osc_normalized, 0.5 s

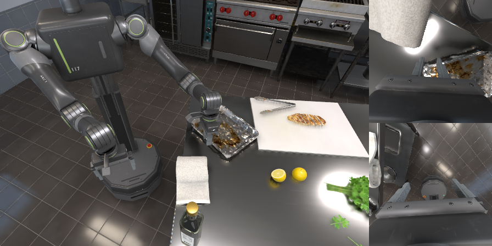R 600 9 146, 0 0 -100, 0 -100 0, 110. L 553 403 102, 11 -5 -99, -99 13 -11, 32. Camera 1061 115 834, -64 23 -73, 35 94 -1

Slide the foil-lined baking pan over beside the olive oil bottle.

[0.000, -0.002, 0.000, 0.000, 0.000, 0.000, -1.00, -0.529, 0.362, 0.024, 0.362, -0.112, 0.339, 0.42]
